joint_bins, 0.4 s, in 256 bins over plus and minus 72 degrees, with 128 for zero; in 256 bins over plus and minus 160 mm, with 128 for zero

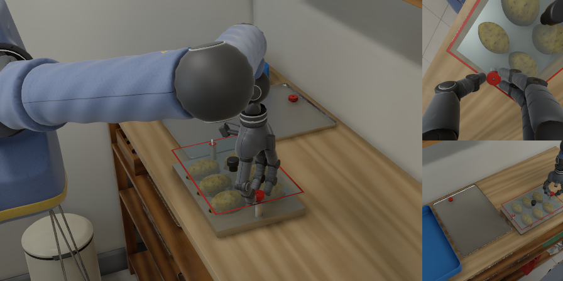R joints 121 57 -122 131 -76 8 123, 573 -330 90, 0 0 -100, 80 61 0, 24, tips 0 -25 177, 15 20 177, -15 24 178. Torso joints 612. Base. Camera 68 -1606 958, 27 84 -47, 94 -33 -6

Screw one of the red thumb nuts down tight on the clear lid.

128 128 128 128 128 128 128 60 128 125 128 128 136 129 128 129 128 128 128 128 128
